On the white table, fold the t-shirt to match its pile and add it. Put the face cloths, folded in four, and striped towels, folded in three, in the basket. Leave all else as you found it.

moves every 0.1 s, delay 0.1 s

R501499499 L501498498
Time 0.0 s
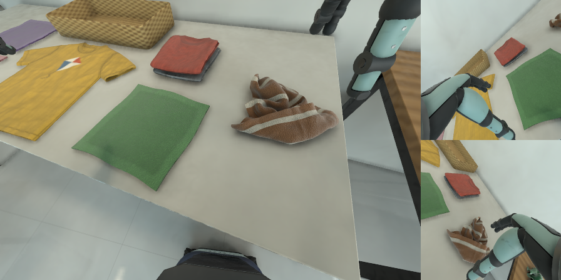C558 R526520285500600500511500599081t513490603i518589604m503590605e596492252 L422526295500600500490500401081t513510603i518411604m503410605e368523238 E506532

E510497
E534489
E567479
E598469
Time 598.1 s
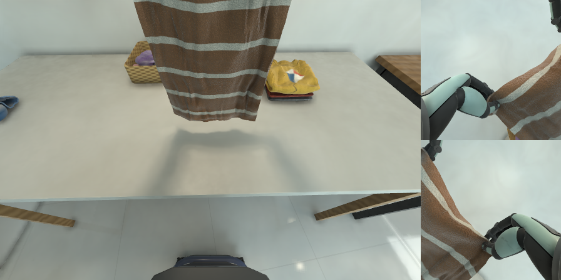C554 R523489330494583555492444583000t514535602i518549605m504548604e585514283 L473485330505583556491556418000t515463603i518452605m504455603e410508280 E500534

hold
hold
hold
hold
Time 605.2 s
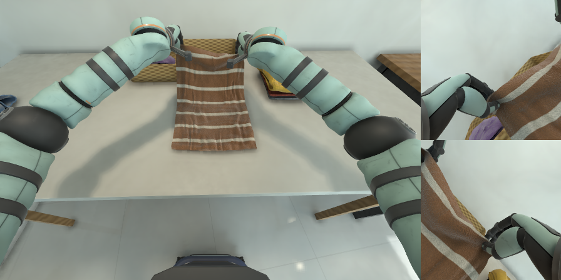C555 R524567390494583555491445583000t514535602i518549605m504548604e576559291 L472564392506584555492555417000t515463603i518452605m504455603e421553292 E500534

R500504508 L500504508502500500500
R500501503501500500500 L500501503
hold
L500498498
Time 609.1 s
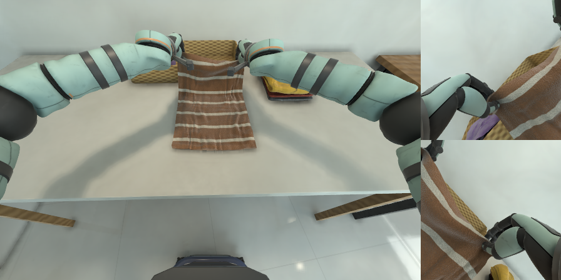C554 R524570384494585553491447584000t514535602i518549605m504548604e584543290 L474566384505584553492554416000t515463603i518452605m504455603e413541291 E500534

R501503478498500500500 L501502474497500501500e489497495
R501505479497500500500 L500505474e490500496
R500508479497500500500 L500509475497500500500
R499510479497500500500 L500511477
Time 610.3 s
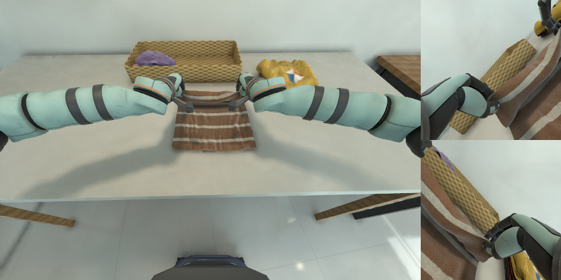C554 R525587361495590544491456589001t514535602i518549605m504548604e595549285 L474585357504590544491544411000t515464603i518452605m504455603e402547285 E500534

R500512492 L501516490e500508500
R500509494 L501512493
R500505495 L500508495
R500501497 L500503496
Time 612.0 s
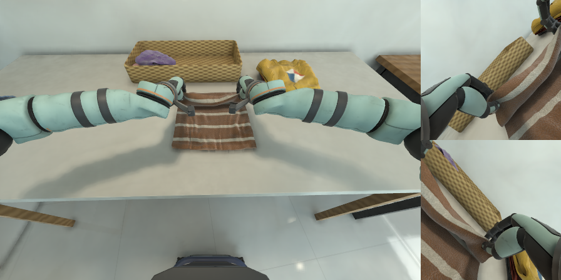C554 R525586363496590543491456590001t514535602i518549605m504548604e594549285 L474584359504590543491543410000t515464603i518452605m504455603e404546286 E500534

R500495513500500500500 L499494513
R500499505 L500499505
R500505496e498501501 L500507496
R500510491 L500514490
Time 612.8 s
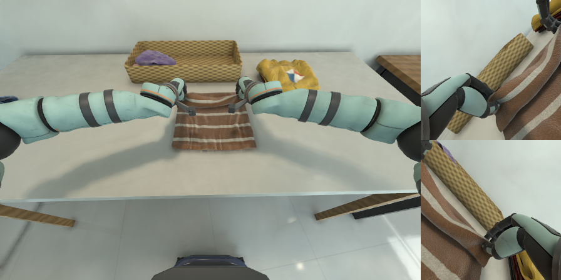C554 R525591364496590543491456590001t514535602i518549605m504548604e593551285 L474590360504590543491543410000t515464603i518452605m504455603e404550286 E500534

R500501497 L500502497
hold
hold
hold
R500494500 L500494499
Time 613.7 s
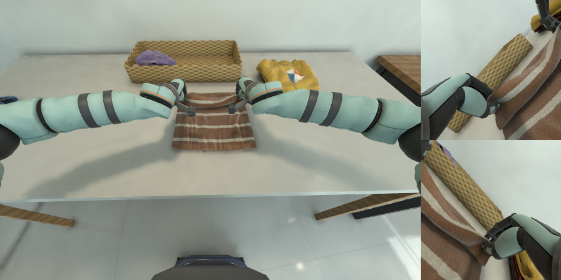C554 R525589364496590543491457590001t514535602i518549605m504548604e593550285 L474588360505590543491543410000t515464603i518452605m504455603e404548286 E500534

R500480508501500500500 L500475510501500500500
R499479511502500500500 L500475513502500500500e506488503
R500479513503500500500 L500477515503500500500e508490504
R500481515503500501500 L500478518503500500500e509493504
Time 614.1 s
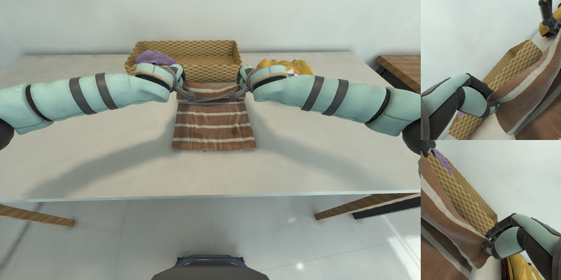C554 R525580369496589545491455589001t514535602i518549605m504548604e591545287 L474577366504589545491545411000t515464603i518452605m504455603e406542288 E500534

R500483516503500501500 L500480519503500499500e510495505
R500483517503500500500 L500482520503500499500
R500485518503500500500 L500483522503500500500
R499486519503500500500e486496506 L500485523504500500500
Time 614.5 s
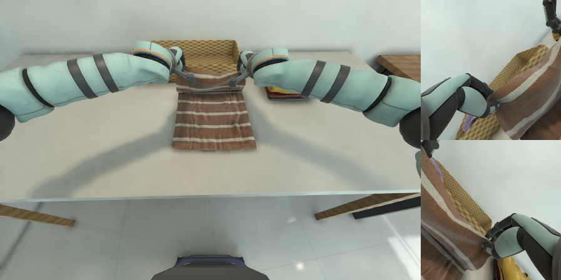C554 R525572377495587548491451587001t514535602i518549605m504548604e587543288 L474569376505587548491549413000t515463603i518452605m504455603e411539289 E500534

R500490519503500500500e485497506 L499489523504500500500
R500494518 L499495521
R500500515502500500500 L500499517
R500503511 L500502513
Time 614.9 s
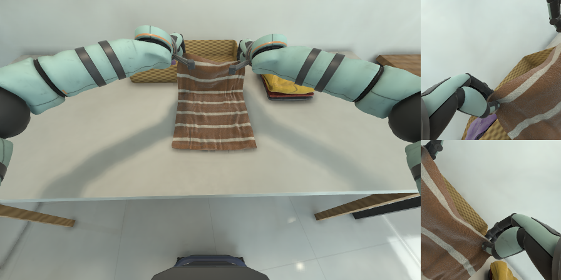C554 R525570386495586551491449585001t514535602i518549605m504548604e582542290 L474566386505586551491552415000t515463603i518452605m504455603e416540292 E500534

R501503507 L500503508
R500501502 L500501503
L500499500501500500500
L500498498
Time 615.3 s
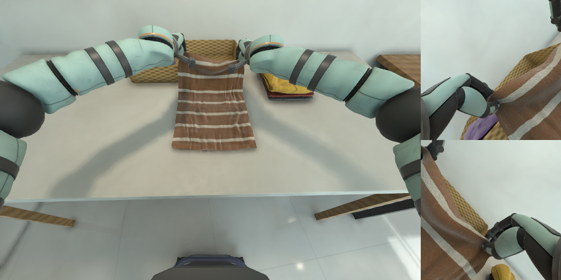C554 R525571389495585552491448585000t514535602i518549605m504548604e580543291 L474567390504585552491552415000t515463603i518452605m504455603e418541292 E500534

hold
hold
hold
R500500496 L500500495
R500502492500500501500 L500502491500500499500
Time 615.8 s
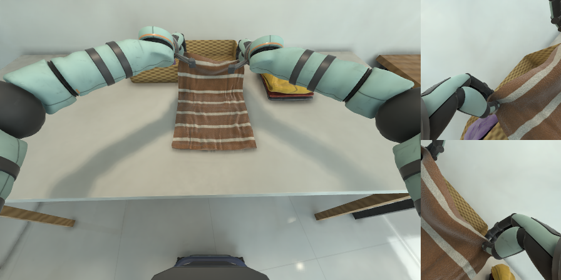C554 R525571389495585552491448585000t514535602i518549605m504548604e581543291 L474567389505585552491552415000t515463603i518452605m504455603e418541292 E500534

R501504488 L500504487
R501506485 L500505483
R501508482499500500500 L500507479499500500500e491502497
R500508480498500500500 L500509477498500500500
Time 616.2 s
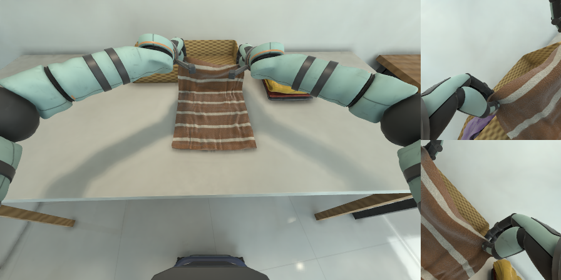C554 R526574384495585552492448585000t514535602i518549605m504548604e585546289 L475570383505585552492552415000t515463603i518452605m504455603e413542290 E500534

R500509480497500500500 L500510477497500500500
R500510481497500500500 L500510478497500500500
R500510481497500500500e506501497 L501512478497500500500
R500510481497500499500 L500513479496500500500
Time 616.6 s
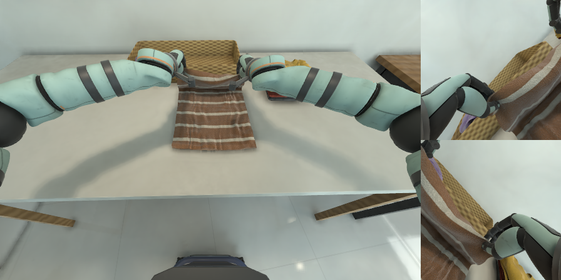C554 R525579377494587549492451587001t514535602i518549605m504548604e589547288 L475575375505587549492550414000t515463603i518452605m504455603e409544289 E500534

R500510482497499499500 L500514479496500501500
R500512483497500500500 L500515480497500501500
R500513484497500500500 L500516482498500500500
R500513485 L500517484498500500500
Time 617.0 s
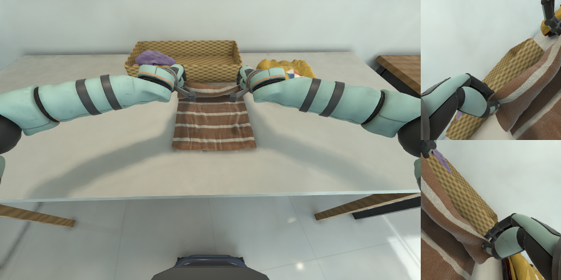C554 R525585368495589545491455589001t514535602i518549605m504548604e593549286 L474583365504589545491545411000t515464603i518452605m504455603e405548287 E500534

R499511487499500500500 L501515486e498506499
R500510490 L501514488
R500507492 L500510491
R500504495 L500507494
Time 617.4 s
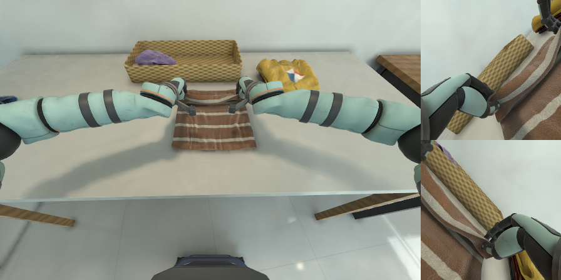C554 R525590364495590543491456589001t514535602i518549605m504548604e594551285 L475589360505590544491544411000t515464603i518452605m504455603e404549286 E500534

R500501497 L500503496
L500500498
hold
hold
hold
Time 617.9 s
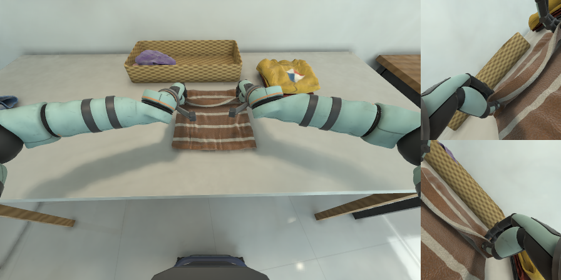C554 R525592362495590543491456590001t514535602i518549605m504548604e594552285 L475591359505590543491544410000t515464603i518452605m504455603e403551286 E500534

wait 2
R500498497499500500500 L500498498499500500500t500488495i498512495m500503499
R500498496498500499500 L500498496498500500500t499497499i499506498m500499501
R500498495497500499500t500505498i499494498m500499500 L500498495497500501500t499508501i500498499m500494501
R500498493496500499500t499497501i499499500m500502501 L500498494496500501500t499508502i500498500m500494502
R500498493495500499500t499487502i500508500m500509501 L500498493494500500500t499515502i500492500m500489501
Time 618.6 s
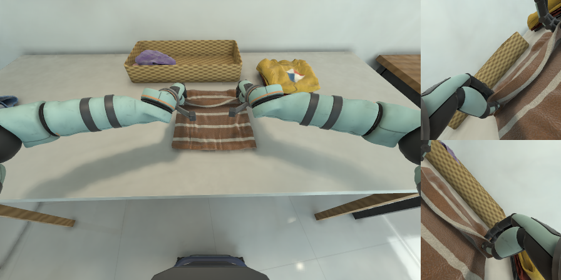C554 R525592361496591541491459591001t514535602i518549605m504548604e594551285 L475591358504591541491541409000t514465603i518451605m503453604e403550286 E500534

R500498493494500499500t499491502i500504500m500504501 L500498494494500500500t499507501i500496501m500496501
R500497494493500500500t499488501i500509500m500507500e497491502 L500498495494500501500t500508500i500493500m500493500
R500498494493500500500t500496500i500502500m500502500 L500497495494500501500t500501500i500499500m500499500
R500498495494500499500t500494500i500506500m500506500 L500498495494500501500t500505500i500495500m500495500
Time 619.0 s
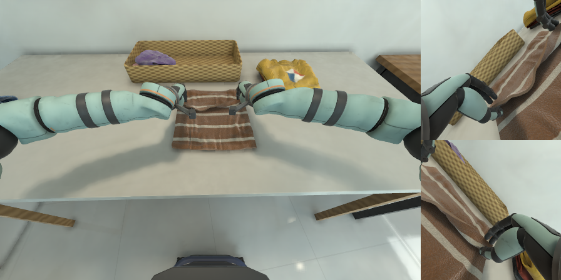C554 R526592358497595531490469594020t513523605i518556605m503556605e594547285 L475592355503595532491532406021t513478605i518444605m503444605e404547286 E500534

R500498495494500499500t500498500i500502500m500502500 L500499495493500501500t500501500i500498500m500499500
R500498496494500500500t500495500i500505500m500505500 L500498496494500500500t500505500i500495500m500495500
R501498498495500499500t500498500i500502500m500502500 L500498497495500500500t500501500i500499500m500499500
R500499498497500499500t500497500i500503500m500503500 Lt500504500i500497500m500497500
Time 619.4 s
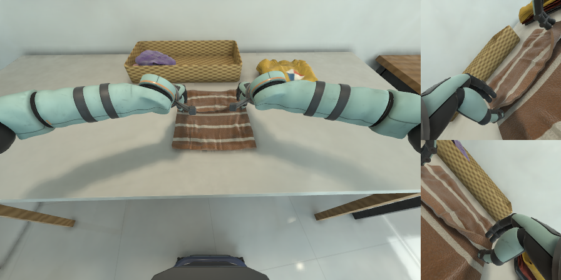C554 R526592357498597522490477597029t513519604i518560605m503560605e593545285 L475592353502597523490523403028t513481605i518440605m503440605e404545287 E500534

R500499498498500500500 L499499498498500500500
Li500498500
R500498499 L500498499
hold
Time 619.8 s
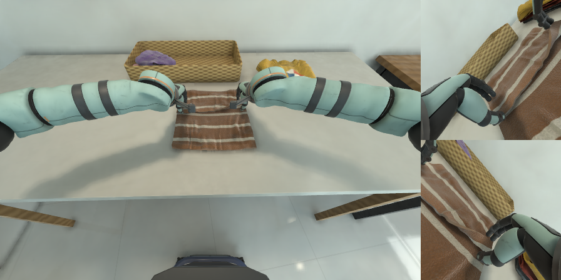C554 R526592356498598520490480597033t512517604i518562605m503562605e593545286 L474592353502598520490520402033t512484605i518438605m503438606e404545287 E500534

hold
R500498500499500500500
R500497502497500500500 L500498498
R499497503496500499500 L500497498499500501500
R499497504495500499500 L500497497
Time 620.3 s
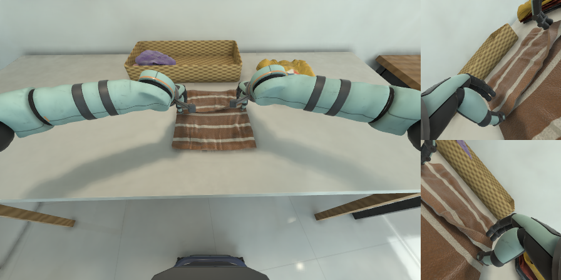C554 R526592357498598518490482598033t512517604i518562605m503562605e592545286 L474592353502598520490520402033t512484605i518438605m503438606e404545287 E500534

R500497504493500499500 L500497496499500500500
R500498504492500499500 L500496496499500500500
R499499502492500499500 L500495496499500500500
R499500501492500499500 L500495495498500500500
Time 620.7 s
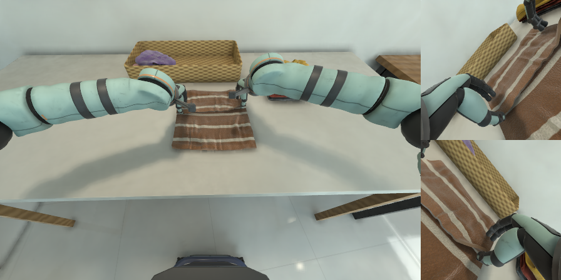C554 R526592359500600506490494599033t512517604i518562605m503562605e588543288 L475591352502598518490518402033t512484605i518438605m503438606e404544287 E500534

R500502500492500499500 L500494494
R500502499493500500500 L500493493498500500500
R500501495495500500500 L500493491497500501500
R501500491497500499500 L501492489497500501500
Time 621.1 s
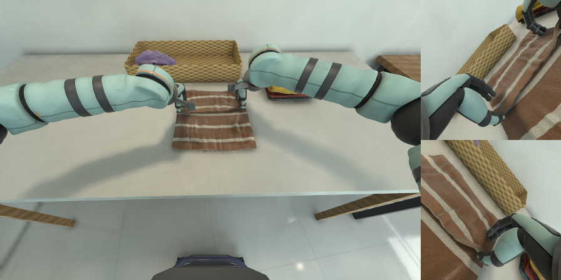C554 R525593359500600494490506599033t512517604i518562605m503562605e585543289 L474589349501599515490515402033t512484605i518438605m503438606e404542286 E500534

R501499483498500499500 L501492486497500500500
R502498477499500500500 L501493483497500500500e499491499
R502497476e512494494 L501494482
R502496477 L502495481499500500500
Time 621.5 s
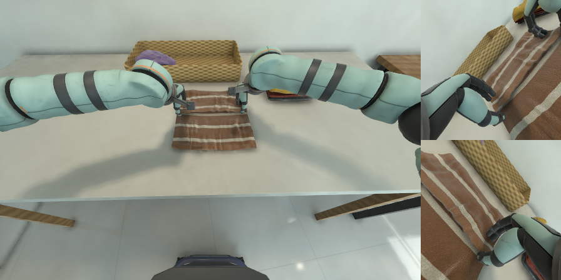C554 R526593351501600492490508599033t512517604i518562605m503562605e590540287 L475586343501599511490511401033t512484605i518438605m503438606e403538285 E500534

R501494478501500500500 L502497480
R501493478503500500500i500499500m500499500 L501498480499499500500t500499500
R500491479504500500500 L501498480498499501500
R500490479504500501500t500501500i500501500m500501500 L501499481498499501500i500501500m500501500
